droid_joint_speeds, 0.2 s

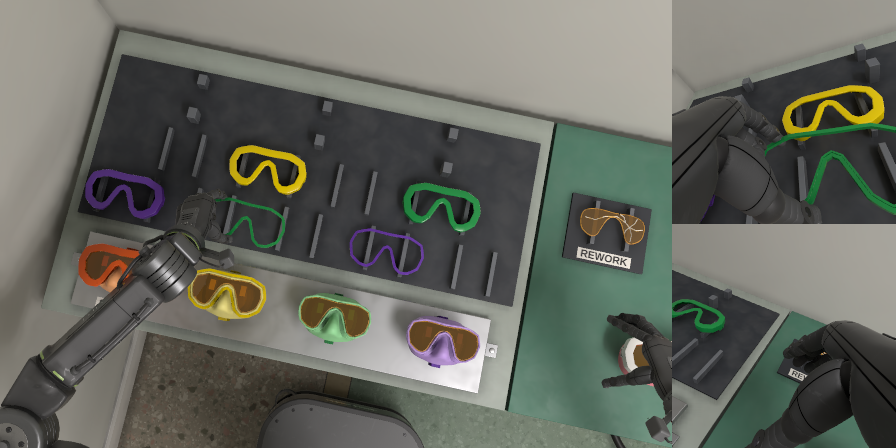R joints 128 83 -109 109 -75 62 -146, 482 -318 191, -2 46 -89, 100 3 0, 81, tips 12 -9 104, 18 87 105, 3 88 106, -10 88 102, -23 85 88. L joints 115 69 -116 105 74 -51 69, 570 321 87, 11 -32 -94, -94 -34 1, 41, tips 13 -3 105, 13 -74 106, 5 -38 52, -8 -35 47, -18 -34 43. Torso joints 552. Base. Camera 446 114 1146, 14 2 -99, 21 -98 1

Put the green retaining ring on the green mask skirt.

[-0.01, 0.00, -0.01, 0.01, -0.01, -0.01, 0.00, 0.00, 0.000, 0.000, 0.000, 0.000, 0.000, 0.000, 0.000, 0.000, 0.000, 0.000, 0.000, 0.000, 0.000, 0.000, 0.000, 0.10, -0.02, 0.08, 0.76, -0.38, -0.40, 0.83, 0.69, 0.000, 0.000, 0.000, 0.000, 0.000, 0.000, 0.000, 0.000, 0.000, 0.000, 0.000, 0.000, 0.000, 0.000, 0.000, 0.004, 0.000, 0.000, 0.00]
